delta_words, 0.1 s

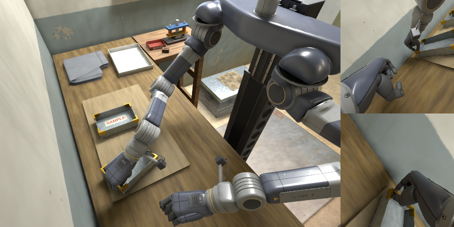R -187 696 301, -24 97 -3, -63 -18 -75, 0, tips 15 37 124, 16 55 126, 7 45 62, -10 43 56, -22 42 51. L 10 632 198, -34 94 -2, 94 34 6, 14, tips 18 -26 106, 17 -68 108, 6 -44 74, -10 -40 66, -21 -39 59. Base. Camera 761, 0 72 69, 100 0 0

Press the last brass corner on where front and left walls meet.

R down 1t502513495i502487495m500500500r500499500l500500500 L right 0 open 1t500499500i501501500m500500500r500500500l500500501 B500500500
